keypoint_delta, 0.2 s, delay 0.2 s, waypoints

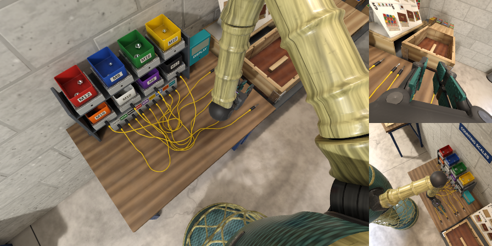R 254 803 519, 58 45 68, 76 1 -65, 25. Camera 984, -2 92 40, 100 2 0

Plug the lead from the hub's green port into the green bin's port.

R545557490522500486515500478
